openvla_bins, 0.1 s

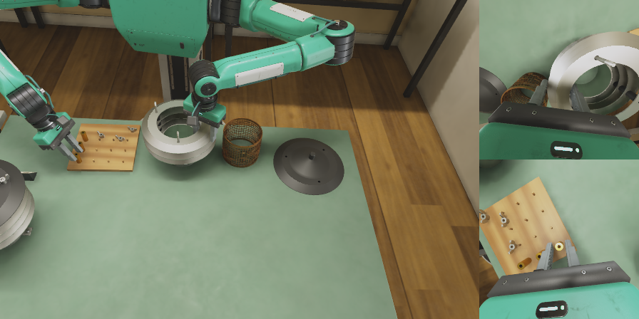R -504 -19 1102, 30 66 69, -27 75 -60, 25. L -104 -77 1066, -7 61 79, -89 -39 22, 47. Camera 945, 8 -61 -79

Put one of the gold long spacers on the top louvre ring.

128 128 129 128 128 128 57 128 129 129 128 128 128 85
